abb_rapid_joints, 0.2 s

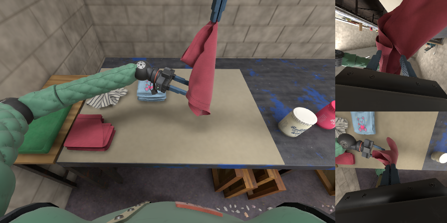R joints 105 46 -78 120 105 -103 -118, 626 -143 1352, 9 0 -100, 25 -97 2, 3. L joints 59 40 -73 112 137 -45 -74, 613 -79 1082, -35 -92 -17, 94 -35 0, 52. Torso joints 769. Base. Head 0 52. Camera 140 -1 1521, 61 0 -79, 0 -100 0
T_ROB_R: MoveAbsJ [105.1,45.8,-77.9,119.8,105.4,-102.8,-118.1], vmax, fine, tool0;
T_ROB_R: g_MoveTo 2.6;
T_ROB_L: MoveAbsJ [58.8,39.7,-73.4,111.5,137.4,-45.4,-73.6], vmax, fine, tool0;
T_ROB_L: g_MoveTo 52.0;
Set_torso [768.7];
Set_base [0.0,0.0,0.0];
Set_head [0.0,51.5];

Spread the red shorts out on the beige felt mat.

T_ROB_R: g_MoveTo 5.0;
T_ROB_L: MoveAbsJ [58.8,38.7,-74.3,111.9,136.3,-43.8,-73.0], vmax, fine, tool0;
Set_base [0.1,-0.1,0.0];
